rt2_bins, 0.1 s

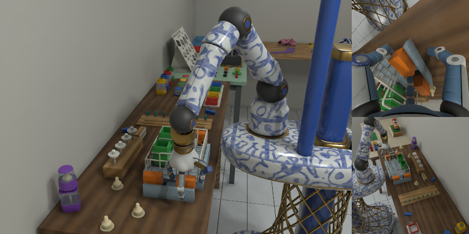R 308 336 63, 1 -19 -98, 85 53 -9, 88, tips 0 -54 147, 41 24 146, -47 27 147. Base. Camera 121 1182 686, 23 -88 -41, -97 -24 -1

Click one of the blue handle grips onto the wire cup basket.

0 128 130 137 128 128 128 133 128 132 128 127 127 128 131 126 128 128 128 128
